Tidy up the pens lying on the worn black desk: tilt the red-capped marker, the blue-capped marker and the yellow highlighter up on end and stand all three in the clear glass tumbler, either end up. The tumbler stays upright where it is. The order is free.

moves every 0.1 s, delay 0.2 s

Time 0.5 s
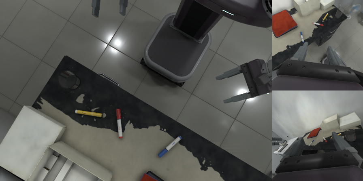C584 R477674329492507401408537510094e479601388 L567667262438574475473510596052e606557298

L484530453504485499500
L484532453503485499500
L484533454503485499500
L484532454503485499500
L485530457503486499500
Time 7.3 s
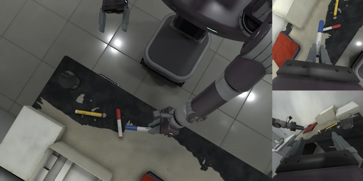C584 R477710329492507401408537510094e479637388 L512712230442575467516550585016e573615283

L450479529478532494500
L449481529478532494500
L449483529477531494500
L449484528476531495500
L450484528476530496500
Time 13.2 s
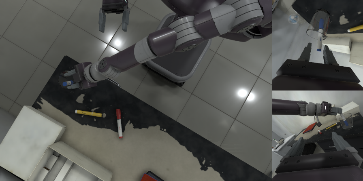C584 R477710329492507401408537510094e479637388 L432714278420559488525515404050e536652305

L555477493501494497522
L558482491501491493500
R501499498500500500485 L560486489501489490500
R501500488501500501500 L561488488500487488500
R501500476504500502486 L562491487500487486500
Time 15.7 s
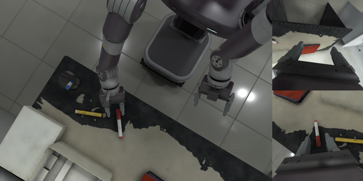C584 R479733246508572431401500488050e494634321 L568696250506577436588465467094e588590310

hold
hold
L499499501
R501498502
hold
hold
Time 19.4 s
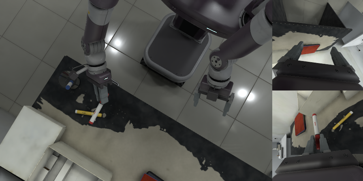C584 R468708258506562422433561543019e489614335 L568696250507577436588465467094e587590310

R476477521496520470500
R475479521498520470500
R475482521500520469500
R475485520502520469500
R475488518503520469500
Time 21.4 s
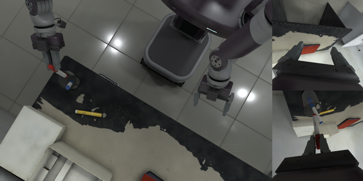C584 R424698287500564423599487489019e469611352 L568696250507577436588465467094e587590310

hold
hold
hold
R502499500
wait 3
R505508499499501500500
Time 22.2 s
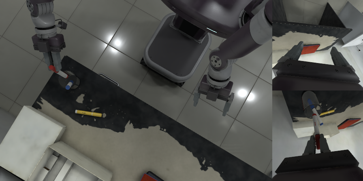C584 R424699287500564424599487489019e469612352 L568696250507577436588465467094e587590310

R508519498
R508529498499500499500
R507533498
R506535498
R505533498
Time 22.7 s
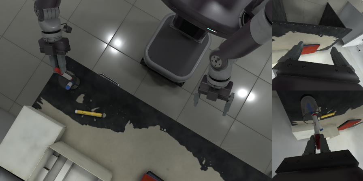C584 R427706286500564423598486489019e467616350 L568696250507577436588465467094e587590310

R505527498
R504521498
R503514499
R502508500500500501512
hold
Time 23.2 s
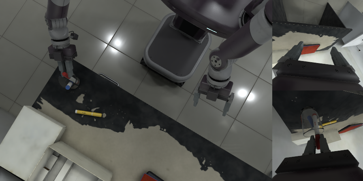C584 R429723285500564423598486489019e463627347 L568696250507577436588465467094e587590310

R502503501
hold
hold
hold
hold
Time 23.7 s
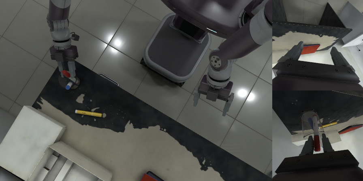C584 R429725285500564423599487489031e462629346 L568696250507577436588465467094e587591310

hold
hold
hold
hold
R501491505
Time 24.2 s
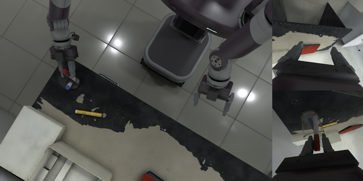C584 R429725285500564423599487489031e462629346 L568696250507577436588465467094e587590310

R502482509
R506469511
R510461509501499502509
R515460500503495512500
R518464490505490524514
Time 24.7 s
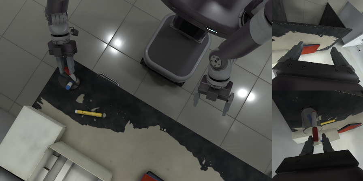C584 R430716289500564423599487489031e464623349 L568696250507577436588465467094e587590310

R519474483509487531500
R519483480514486532510
R519491477517485530500
R519496475520485529500
R520501473521484528500
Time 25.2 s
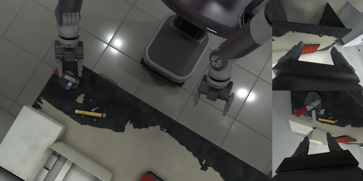C584 R439703282483571432594532510059e480606347 L568696250507577436588465467094e587591310

R521505471522484527500
R521510470522483526500
R520514470523483526500
R518518470523483525500
R517520470523483525500
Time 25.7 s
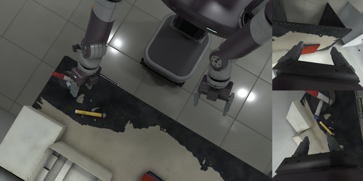C584 R447705269465580452565558549059e496609336 L568696250507577436588465467094e587590310

R515523471524483525500
R513525473525484524500
R511527476527485521500
R509528480529485518500
R507528484528486514500
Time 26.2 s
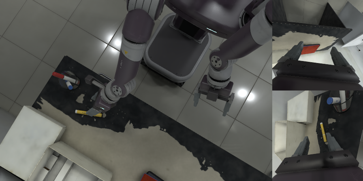C584 R456718252439575474514542590059e507626318 L568696250507577436588465467094e587590310

R505526487525488509500
R502524492517492505500
R500521495508495502500
R498512498503498501500
hold
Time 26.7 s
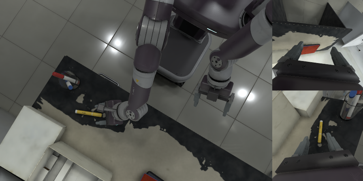C584 R459732245430571492490501600059e512647304 L568696250507577436588465467094e587590310

R500499501499500500500
hold
hold
hold
hold
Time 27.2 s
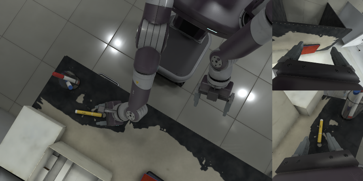C584 R459734244429570492489500599059e512650303 L568696250507577436588465467094e587590310

R499499501
R498499501
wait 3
R494510503
R488520504501499500500
R488525504
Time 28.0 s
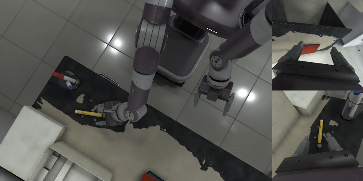C584 R458734244430571492489501599059e511651303 L568696250507577436588465467094e587590310

R492521503
R496514502499500500500
R499508502499500500486
R500503506
R499500510500500500486
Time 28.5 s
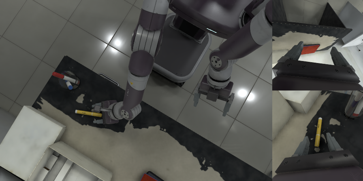C584 R454744246430571492489500599059e508660303 L568696250507577436588465467094e587590310

R499498512
R499499512500500500468
hold
R501501504
hold
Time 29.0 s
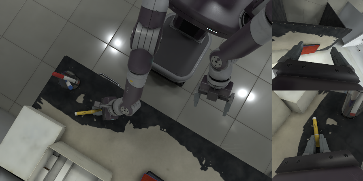C584 R453745250430571492489500599004e508657304 L568696250507577436588465467094e587590310

hold
hold
R500498500500497499526
R499497499500494499540
R498496498501493500540
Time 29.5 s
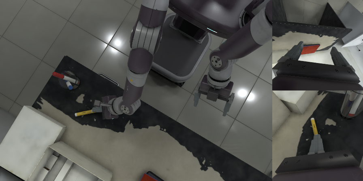C584 R453745250430570492489500599000e508657304 L568696250507577436588465467094e587590310

R498497499501494500513
R499498499500496500500
hold
hold
hold
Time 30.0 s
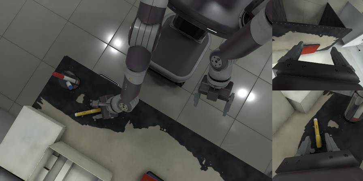C584 R453744249431571485479499598050e506654305 L568696250507577436588465467094e587590310

hold
hold
hold
R502505501
R503511501499501500500
R502511501
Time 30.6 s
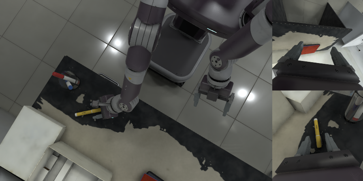C584 R453744249431571485479500598050e506654305 L568696250507577436588465467094e587590310

R501506501500500501460
R500502501500500500460
R500500501500500500465
R500499501
hold
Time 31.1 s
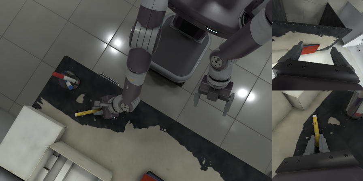C584 R453748249431571486480500598016e507658305 L568696250507577436588465467094e587590310

hold
R500490501
R500480502499500500500
R499467505498501500500
R497458507495502499500
R494452510486507497500
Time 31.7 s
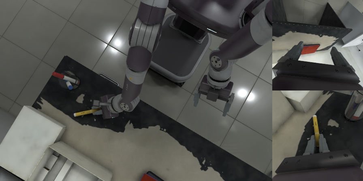C584 R453745249431571485479500598016e507654305 L568696250507577436588465467094e587590310

R491450514476512494500
R490453517469514491500
R490458519468514488500
R489463521468514485500
R488465521469514483500
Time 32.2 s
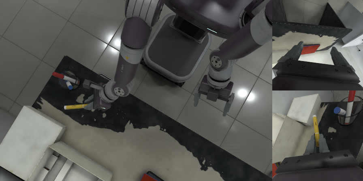C584 R450722255433569472494532594016e505632317 L568696250507577436588465467094e587590310

R489469523470513480500
R489471523471512478500
R488473524473512476500
R488475524475512474500
R488479524476512473500
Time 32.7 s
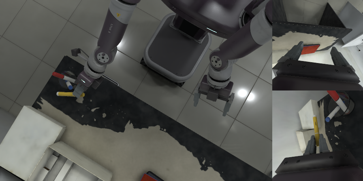C584 R444705265446567449532573561016e505623341 L568696250507577436588465467094e587590310

R489482523478511471500e490487519 Le501500500
R489485522480511470500
R489487521482512469500
R490493519485513468500
R491497517487512468500
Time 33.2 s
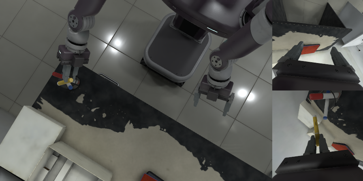C584 R438694278468563430580558515016e501618355 L568696250507577436588465467094e587591310

R493503514489511470500
R494508511492510474500
R496513506495506483500
R497515503498503493500
R499511501
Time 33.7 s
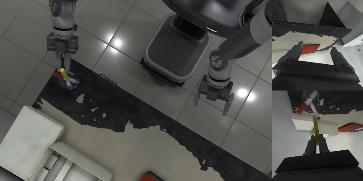C584 R434695285484561423599513490016e489614356 L568696250507577436588465467094e587591310

hold
hold
R501498501500500500500
hold
hold
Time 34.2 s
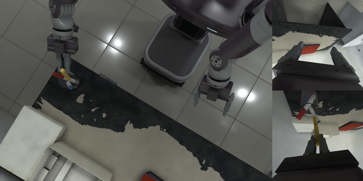C584 R433699286486561422599507487016e486617356 L568696250507577436588465467094e587591310

R501499500
hold
R502498500
hold
R502499500
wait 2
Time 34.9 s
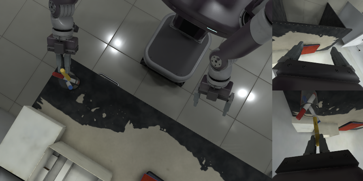C584 R433699285486561422599506487016e486617356 L568696250507577436588465467094e587591310

hold
R501508500
R500519499499500500500
R499529497
R498534496
R498536496
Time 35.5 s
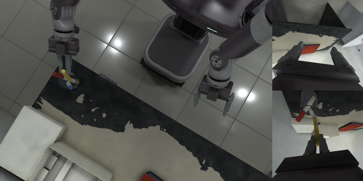C584 R433703285487561422599506488016e485620355 L568696250507577436588465467094e587591310

R498534497
R499527497
R499521498
R500514499
R500508500500500500512
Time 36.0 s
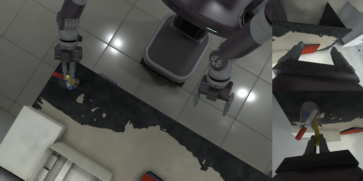C584 R432719283487560421599506488016e479633351 L568696250507577436588465467094e587591310

R501503500
hold
hold
hold
hold
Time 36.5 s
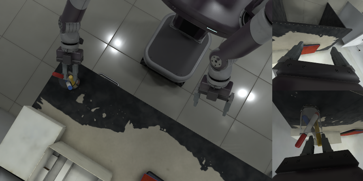C584 R431725282487560421599506488028e478637350 L568696250507577436588465467094e587591310

R501492505
R502485511
R504477518
R506472524500500500533
R506469531
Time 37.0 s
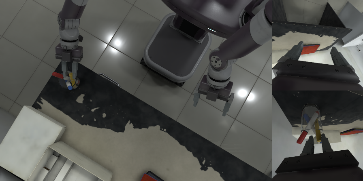C584 R432721285487560421599506488028e478634352 L568696250507577436588465467094e587591310

R507469535500500500540
R507473536500500500525
R507477533500499500525
R505484526
R504489518
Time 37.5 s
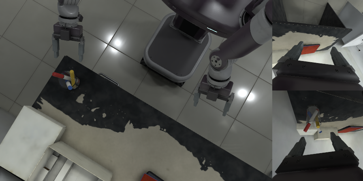C584 R434707302486560421599506487094e484620362 L568696250507577436588465467094e587591310

R502494509
hold
R501499500
hold
hold
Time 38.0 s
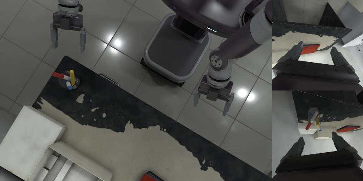C584 R435703308487560421599506488094e487616366 L568696250507577436588465467094e587591310

hold
hold
hold
hold
hold
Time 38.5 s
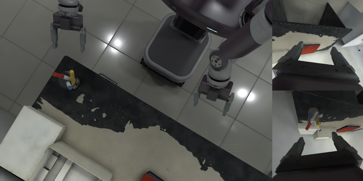C584 R435703308487560421599506488094e487616366 L568696250507577436588465467094e587591310

done
